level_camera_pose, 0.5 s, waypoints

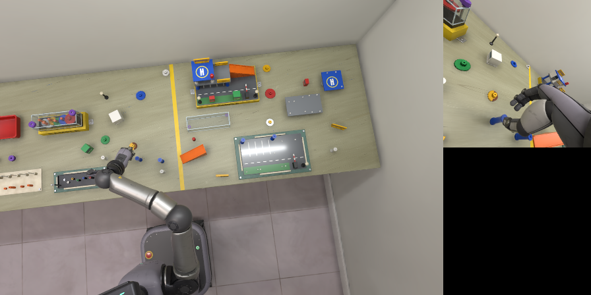R -392 1206 154, 1 100 -1, 28 0 96, 22, tips 13 22 104, 20 56 105, 5 57 105, -8 34 56. Base. Camera 1319, 0 99 16, 100 0 0
R402802289501600499528500596022t500500500i500500500m500500500r500500500 B500500500

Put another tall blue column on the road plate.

R403802289500600499528501596023m500501500r500500499 B500499500
